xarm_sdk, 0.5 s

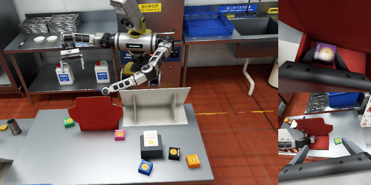R 431 -315 1147, 64 30 -71, 42 -91 0, 110. L 544 -95 828, 52 12 -85, 22 -98 0, 59. Base. Camera 1507 347 1867, -77 -18 -61, -20 98 -5
right.set_servo_cartesian([431.4, -314.8, 1146.7, 180.0, -45.1, 24.7])
right.set_gripper_position(850)
left.set_servo_cartesian([544.0, -94.8, 828.4, -180.0, -31.9, 12.5])
left.set_gripper_position(460)
base.move(0.0, 0.0, 0.0)

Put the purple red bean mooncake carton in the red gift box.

right.set_gripper_position(657)
left.set_servo_cartesian([544.7, -94.4, 828.4, -180.0, -32.0, 12.6])
left.set_gripper_position(576)
